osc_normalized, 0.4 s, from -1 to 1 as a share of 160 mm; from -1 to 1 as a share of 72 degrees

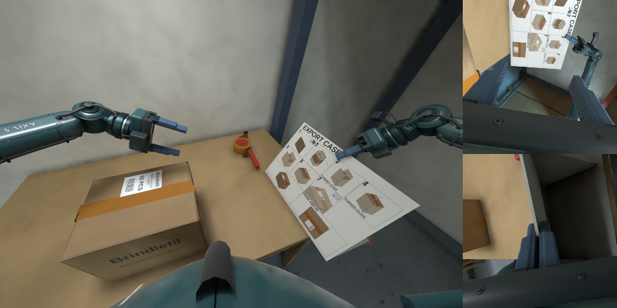R 479 -408 249, 30 54 -79, 22 -84 -49, 3. L 488 122 332, 3 -91 -42, 1 -42 91, 80. Base. Head -4 41. Camera 113 -6 601, 75 -5 -66, -7 -100 0

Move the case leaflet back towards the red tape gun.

[0.024, 0.224, 0.327, -0.034, 0.007, 0.191, 1.00, 0.000, 0.000, 0.000, 0.000, 0.000, 0.000, -0.45, 0.000, 0.000, 0.000, 0.000, 0.000]
